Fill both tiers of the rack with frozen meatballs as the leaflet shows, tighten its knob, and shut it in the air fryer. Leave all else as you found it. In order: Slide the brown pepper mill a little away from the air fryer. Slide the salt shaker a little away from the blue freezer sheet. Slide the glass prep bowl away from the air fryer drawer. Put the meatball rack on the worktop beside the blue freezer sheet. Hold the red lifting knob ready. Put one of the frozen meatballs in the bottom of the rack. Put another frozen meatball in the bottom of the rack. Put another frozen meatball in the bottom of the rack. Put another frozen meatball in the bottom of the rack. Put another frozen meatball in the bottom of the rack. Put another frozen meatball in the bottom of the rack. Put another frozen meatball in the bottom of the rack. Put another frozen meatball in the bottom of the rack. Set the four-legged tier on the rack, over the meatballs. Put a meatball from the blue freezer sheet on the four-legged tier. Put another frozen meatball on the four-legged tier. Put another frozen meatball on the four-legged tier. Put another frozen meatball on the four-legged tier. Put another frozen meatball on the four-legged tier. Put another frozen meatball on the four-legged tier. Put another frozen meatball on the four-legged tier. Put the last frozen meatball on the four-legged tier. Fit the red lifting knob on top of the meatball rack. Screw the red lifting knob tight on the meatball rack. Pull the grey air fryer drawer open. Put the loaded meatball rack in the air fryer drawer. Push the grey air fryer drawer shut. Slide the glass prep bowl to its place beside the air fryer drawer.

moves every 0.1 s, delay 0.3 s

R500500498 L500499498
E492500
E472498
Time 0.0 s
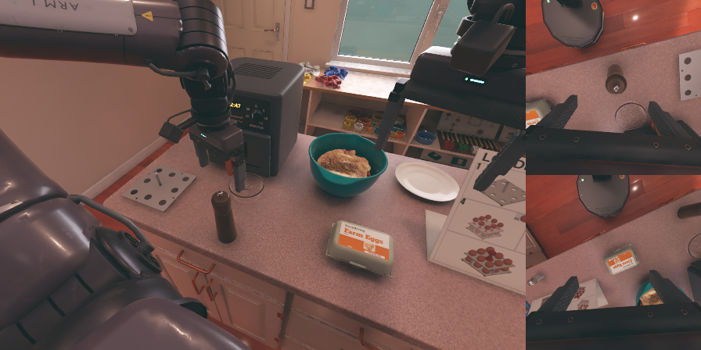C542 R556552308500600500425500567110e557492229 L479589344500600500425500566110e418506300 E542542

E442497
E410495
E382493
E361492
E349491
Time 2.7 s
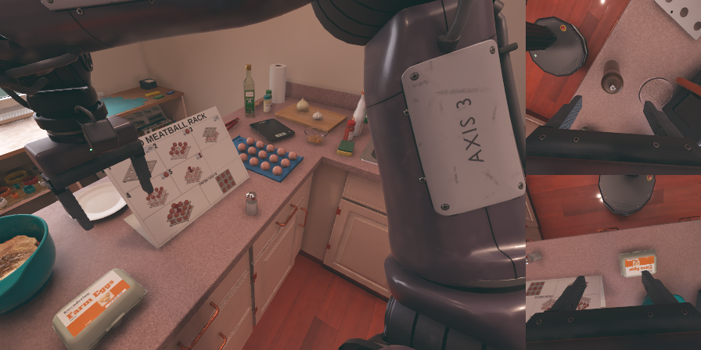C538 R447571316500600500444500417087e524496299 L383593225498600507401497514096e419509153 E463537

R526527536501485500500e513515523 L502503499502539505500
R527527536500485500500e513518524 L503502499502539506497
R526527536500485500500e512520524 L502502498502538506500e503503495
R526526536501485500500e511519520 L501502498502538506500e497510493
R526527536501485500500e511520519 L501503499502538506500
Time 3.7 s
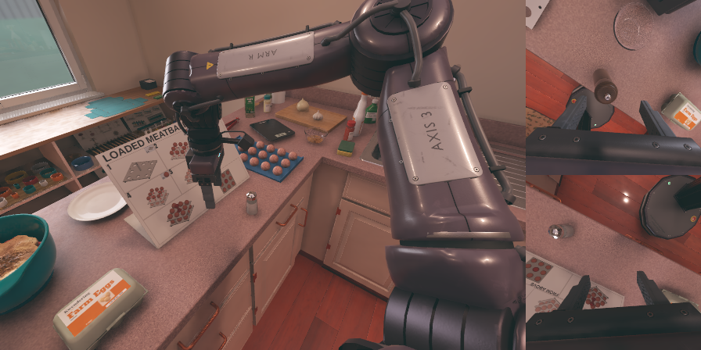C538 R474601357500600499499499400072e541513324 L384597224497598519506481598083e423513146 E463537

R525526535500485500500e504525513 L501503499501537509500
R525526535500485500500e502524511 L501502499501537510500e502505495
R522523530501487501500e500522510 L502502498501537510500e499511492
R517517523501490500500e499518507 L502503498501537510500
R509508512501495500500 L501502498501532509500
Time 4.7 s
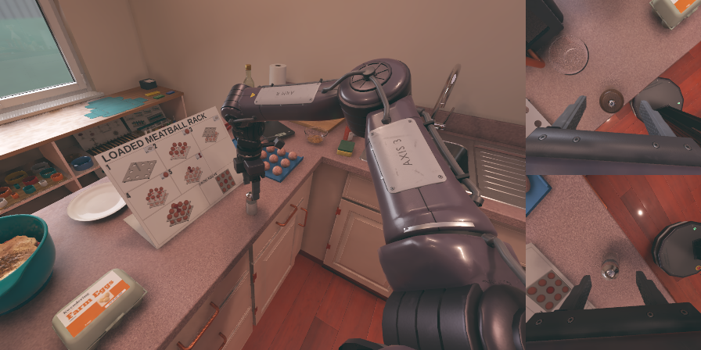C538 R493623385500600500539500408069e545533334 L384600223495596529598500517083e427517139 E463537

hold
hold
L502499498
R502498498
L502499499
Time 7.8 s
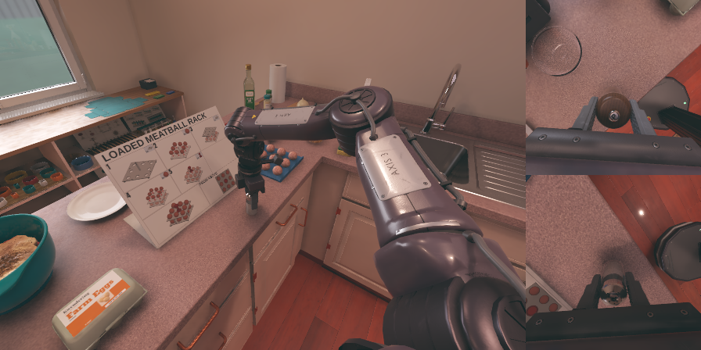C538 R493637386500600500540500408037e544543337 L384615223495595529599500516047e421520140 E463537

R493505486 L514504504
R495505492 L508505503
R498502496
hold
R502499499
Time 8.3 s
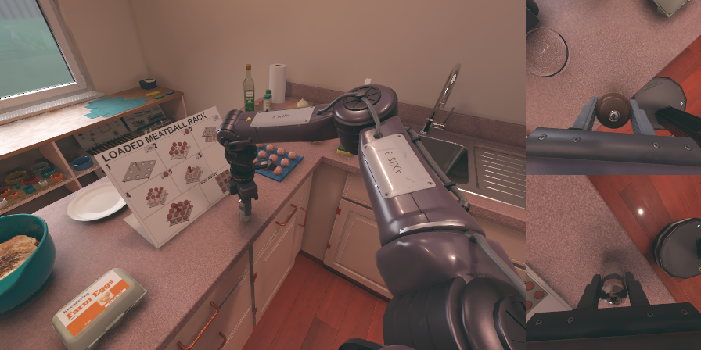C538 R488638378500600500540500408037e545542337 L392615226495595529599500516047e422521140 E463537

hold
R501499499500500500533 L501499499500500501535
hold
L501499499500500500500
hold
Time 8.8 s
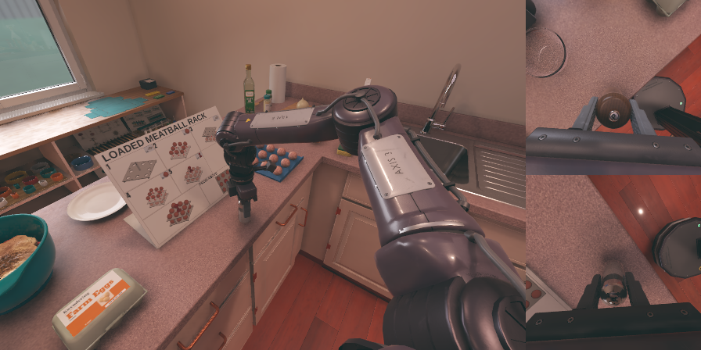C538 R488638378500600500540500408037e545543337 L392615226495595529599500516047e422521140 E463537

hold
hold
hold
hold
hold
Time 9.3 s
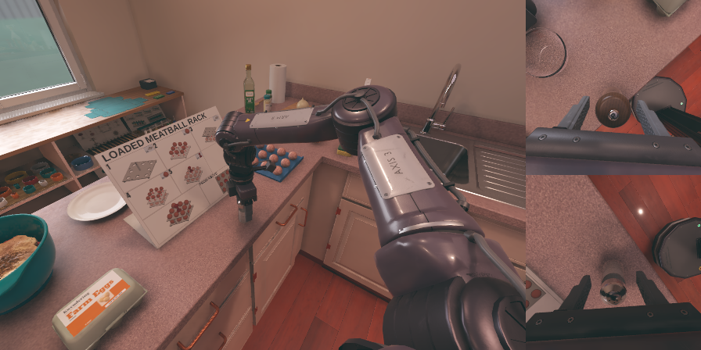C538 R488638378500600500540500408070e545543337 L392615226495595529599501516080e422521140 E463537

hold
R501498499 L501498499
R501493499e498494500 L501493499e496494502
R501486500e498486500 L501486499e495486502
R501480500e498480500 L501480499e496481502
R502475499e499479500 L502475499e498480501
R501473499e499478500 L501473499e499479501
R501475499e498478500 L501475499e498479501
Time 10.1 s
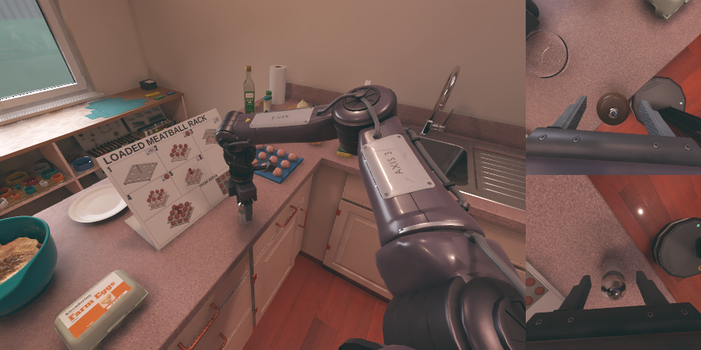C538 R488638378500600500540500408070e545543337 L392615226495595529599501516082e422521140 E463537

R501478499e497479500 L501478499e497480502
R501480499e498480500 L501480499e496481502
R501479499e498480500 L501479499e496481502
R501478499e498480500 L501478499e497480502
R501479499e497480500 L501479499e497480502
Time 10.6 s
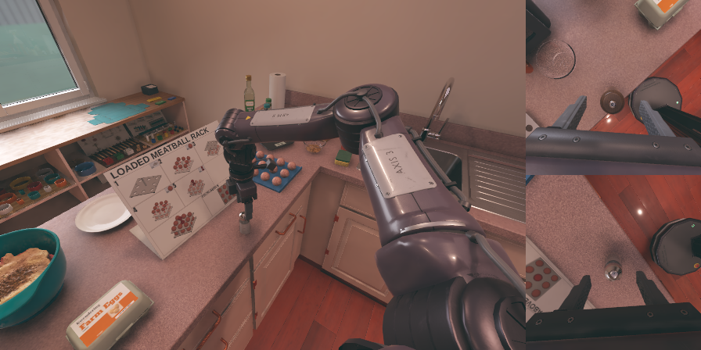C538 R488636378500600500540500408070e545542337 L392613226495595529599501516082e422521140 E463537

R501480499e497481500 L501480499e496481502
R501480500e497481500 L501481499e496481502
R501484500e497483501 L501484499e494482502
R501490499e497487501 L501490499e493486503
L501496499
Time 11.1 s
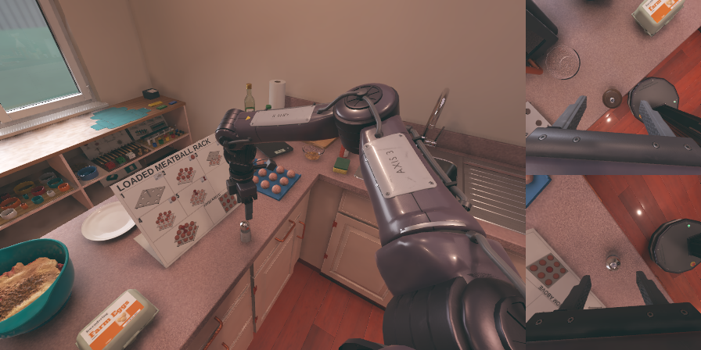C538 R488636378500600500540500408070e545542337 L392613226495595529599501516082e422520140 E463537

hold
hold
hold
hold
E505500
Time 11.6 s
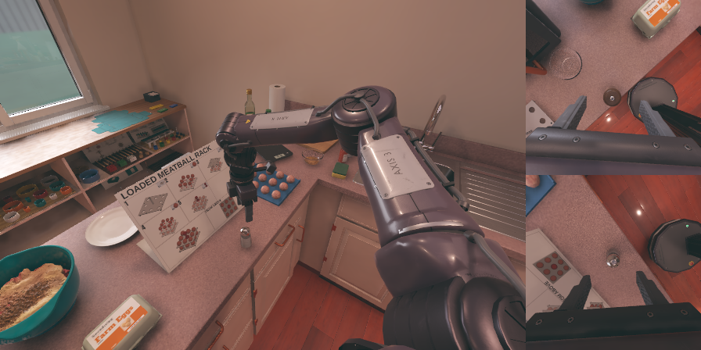C538 R488638378500600500540500408070e545543337 L392616226495595529599500516082e421521140 E463537

E521503
E548509
E580515
E610520
E634524
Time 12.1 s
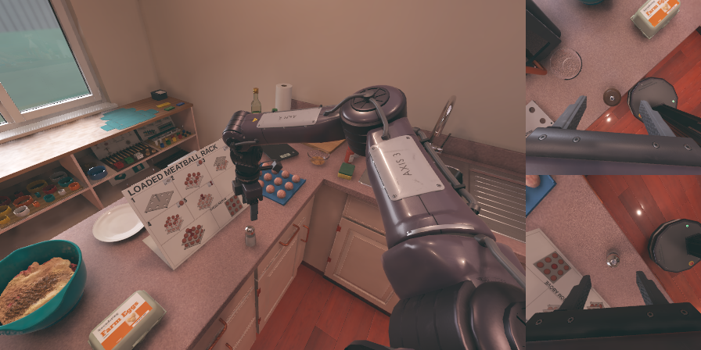C538 R495638378500600500535500406070e550543335 L392615232496595530599501511082e417521144 E466538

E649526
E654527
R500499499 E649527
E635525
E613520
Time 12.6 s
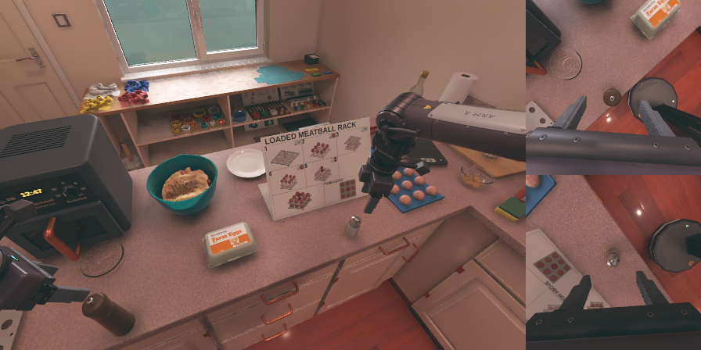C545 R589635352500600500471500404070e607540284 L419612299515595526586501448082e385518214 E503544

E583515
E549509
hold
hold
hold
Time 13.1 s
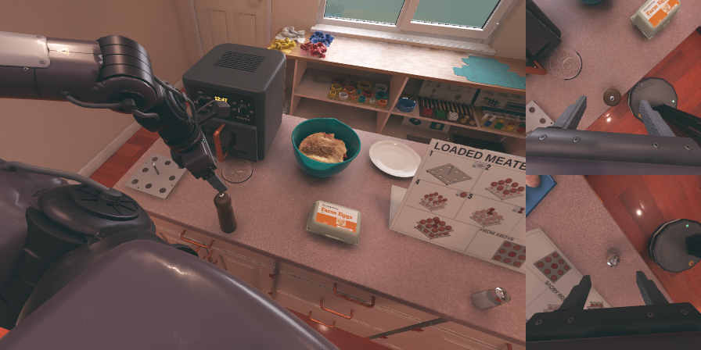C552 R647633276500600500419500441070e620537211 L479610336528595512537501407082e401515289 E540551

hold
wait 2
R504491509500493496500 L489503508500499501492
R509483520500484492500 L479507518500498502477
R512475530499477488500 L472512527501498503500
R515471536499473485500 L470517534501497504463
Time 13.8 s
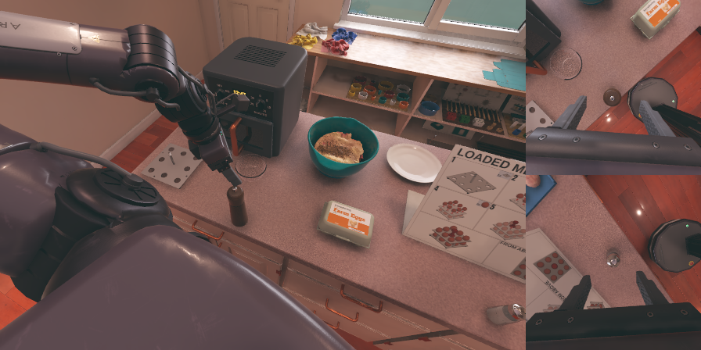C552 R649632269500600500416500446070e619537205 L484610337528595510532501405082e404515294 E543552

R516469540499471484500e488488525 L480525536501494506500
R516470541499470484500e489493523 L494532535502492508477
R517473541499470484500e491498520 L506535532502492509500
R518476540499470484500 L513535529502492509497
R515480534500474486500 L514530523503493508500
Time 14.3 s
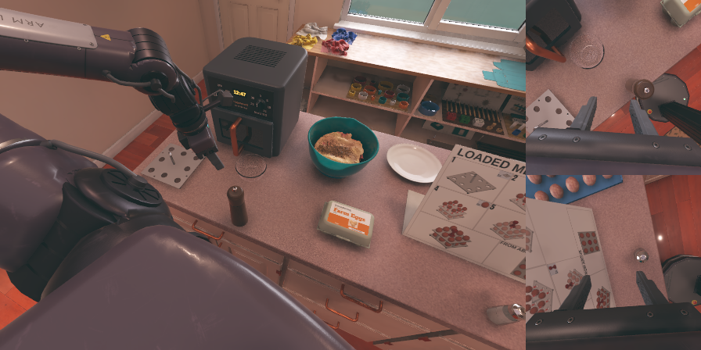C552 R657619286522597503449514415070e614530217 L472618353521597512538504408045e406516301 E543552

R511482528500479488500e495501510 L510524518503494507500
R509483524500481489500e497505509 L506520515502494506500e510588517
R508486521500483491500 L505518511501495505500e516572512
R507490519500485492500 L511515507501497504500e523542514
R507492518500486492500e498506508 L513514506501497504500e523522515
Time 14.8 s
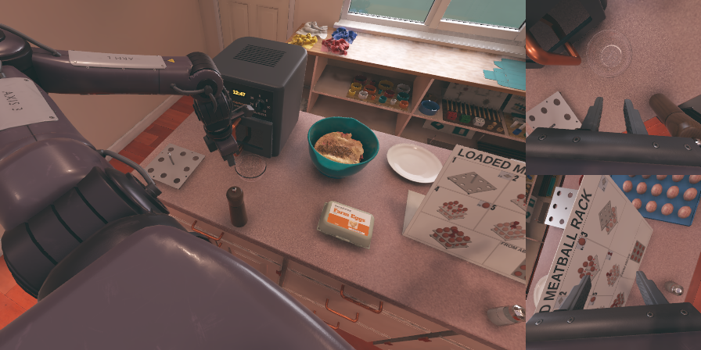C552 R665607306542589518503519402070e610528224 L477636368504598517549513414032e411546322 E543552

R507493517500487493500e499508507 L514512507502497504500e524514515
R508492517500487493500e498506508 L514513506502497504500e523510515
R508489524500481490500e496507511 L521514501501496504500e530507516
R509487533499475487500e496512514 L531514495501496504500e538505521
R511488534500475487500 L535511492501497503500e541502519
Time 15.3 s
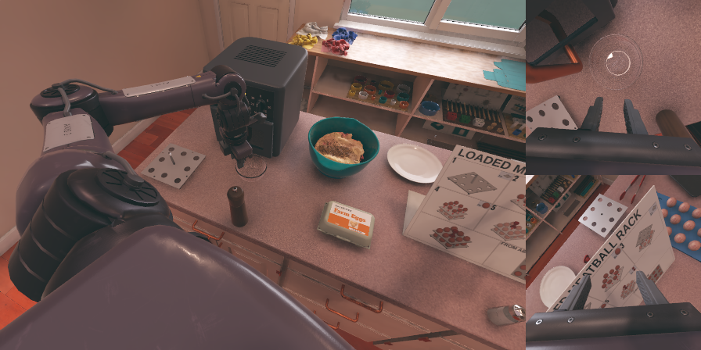C552 R669602319549582531534515407070e609530227 L482646374494598518554518418032e421566329 E543552

R510490530500478488500 L533508491501498503500e539500516
R506492520500484491500 L523505492e527500510
R501495507 L509501495
hold
hold
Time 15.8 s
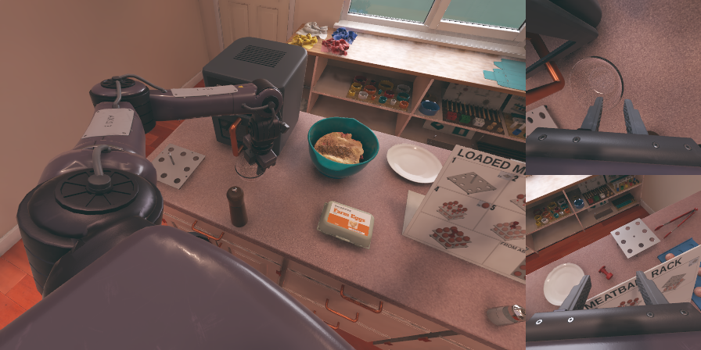C552 R674596336548572550570503429070e606534233 L498653373486597519557523421032e439568338 E543552

R499499497500500500500
hold
R501501498
hold
L500499498
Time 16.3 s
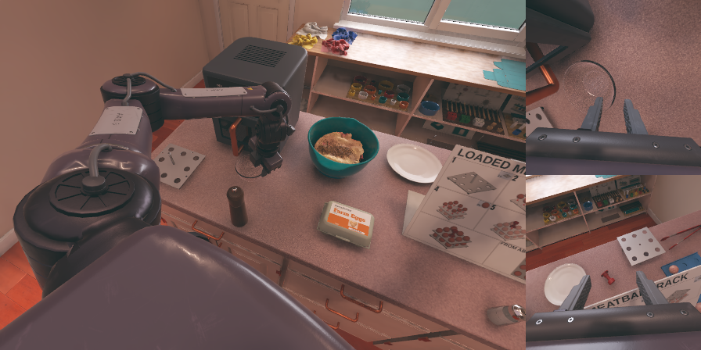C552 R675595338547570554575500434070e606535234 L500654372486597519557524421032e441567339 E543552

hold
R498499495 L500499497
R499499495
hold
hold
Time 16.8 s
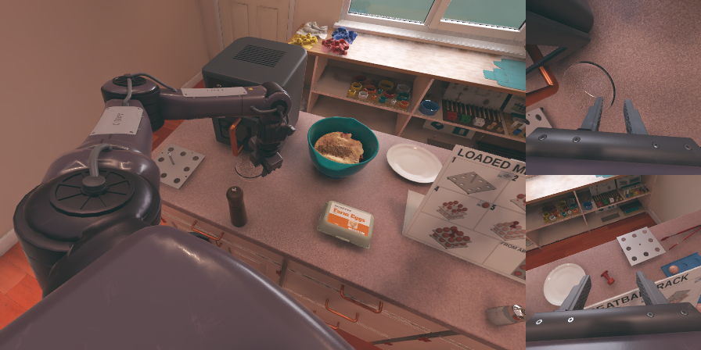C552 R675595338547570553575500434070e606535234 L500654372486597519557523421032e441567339 E543552

hold
L499507500501499500500e506499502
L498515501e507500502
L497519502e506504501
L497521503e508506501
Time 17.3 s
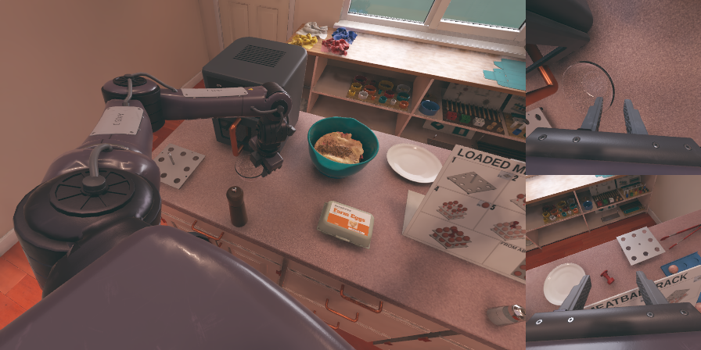C552 R675595338547570553575500434070e606534234 L500654372486597519557523421032e441568339 E543552

L497520502
L497516501
L498509500
hold
hold
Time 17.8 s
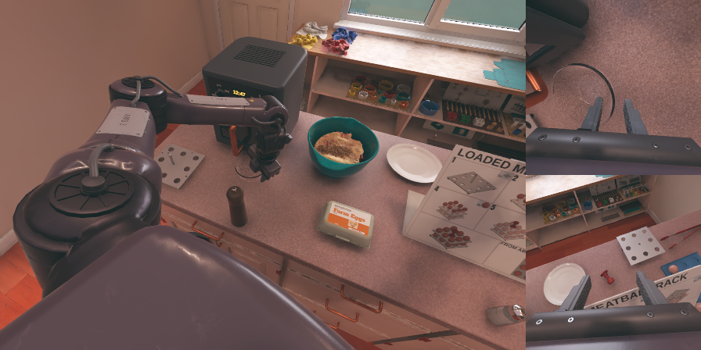C552 R675595338547570553575500433070e606534234 L499664374486597519558524422032e443569339 E543552

L500498498500500500468
hold
hold
L500499499
hold
hold
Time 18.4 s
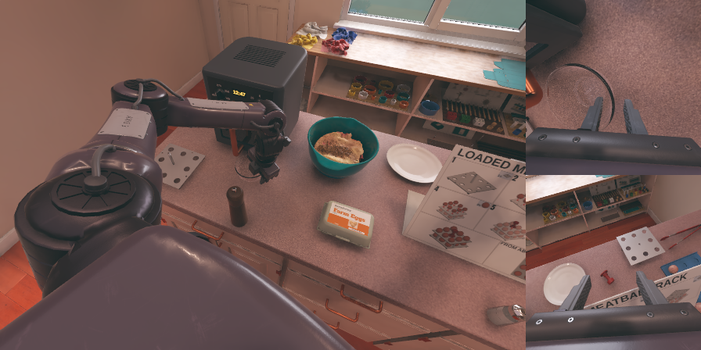C552 R675595338547570553575500433070e606534234 L498667374486597519558524422032e443570339 E543552

hold
hold
L501499497
L506495493
L513492488
L521493482
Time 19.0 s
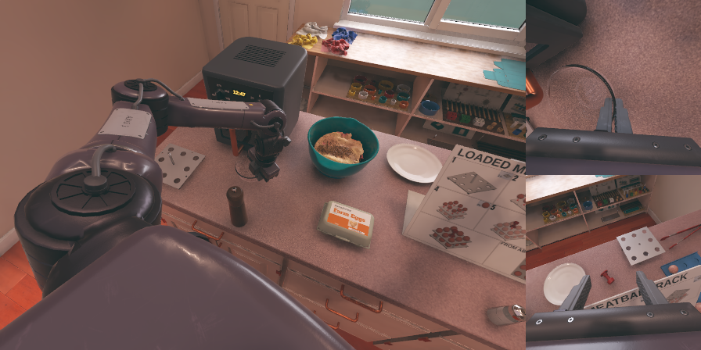C552 R675595338547570553575500434070e606534234 L498667374486597519558524422004e443570339 E543552

L527496476e525502505
L530498474e530498506
L529498474e532494506
L528499474e534493505
L527499476e535493503
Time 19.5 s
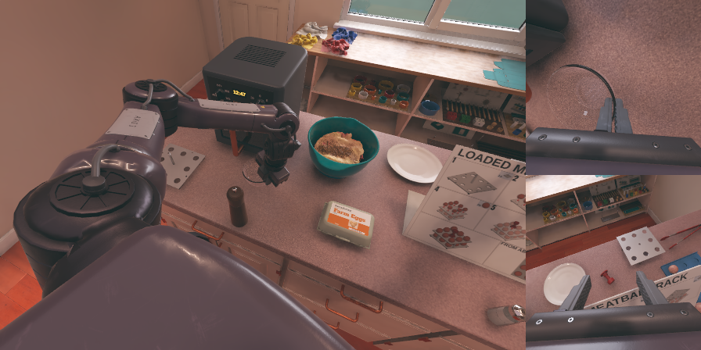C552 R675595338547570553575500433070e606534233 L507665367486597519558524422004e449570341 E543552

L522502480e532495501
L516505485500500500528e526496500
L508504491e515497500
hold
hold
